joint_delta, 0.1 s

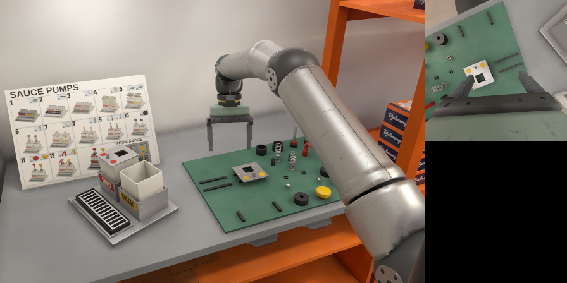R joints 0 59 -5 52 8 84 12, 677 -11 926, -25 8 -96, 29 96 0, 102. Torso joints 518. Camera -176 382 1458, 81 -32 -48, -37 -93 -1

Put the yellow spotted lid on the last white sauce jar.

R517512490522472470362500 T502
